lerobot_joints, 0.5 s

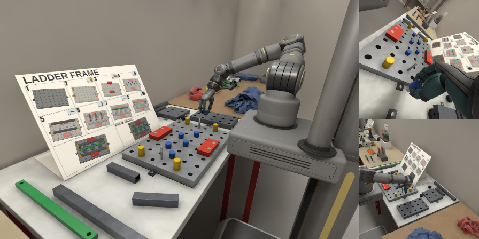R joints 96 66 72 117 -34 49 -78, 375 -113 69, -1 -1 -100, 38 93 -1, 17, tips 13 24 104, 20 53 105, 5 53 106. Torso joints 592. Base. Camera 35 748 388, 46 -81 -37, -86 -51 3
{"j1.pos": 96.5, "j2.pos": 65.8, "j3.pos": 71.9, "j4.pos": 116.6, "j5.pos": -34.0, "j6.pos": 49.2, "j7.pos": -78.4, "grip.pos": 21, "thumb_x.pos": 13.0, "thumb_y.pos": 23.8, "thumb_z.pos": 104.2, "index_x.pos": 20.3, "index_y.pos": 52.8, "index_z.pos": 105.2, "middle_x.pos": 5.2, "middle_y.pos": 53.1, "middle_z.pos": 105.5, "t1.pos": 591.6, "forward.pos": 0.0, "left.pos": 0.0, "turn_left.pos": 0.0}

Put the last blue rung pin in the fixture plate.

{"j1.pos": 80.2, "j2.pos": 64.8, "j3.pos": 69.6, "j4.pos": 120.1, "j5.pos": -36.4, "j6.pos": 39.2, "j7.pos": -69.4, "grip.pos": 2, "thumb_x.pos": 13.9, "thumb_y.pos": 38.9, "thumb_z.pos": 99.3, "index_x.pos": 18.7, "index_y.pos": 46.4, "index_z.pos": 102.9, "middle_x.pos": 4.9, "middle_y.pos": 44.3, "middle_z.pos": 101.7, "t1.pos": 591.7, "forward.pos": 0.2, "left.pos": 0.2, "turn_left.pos": 0.0}
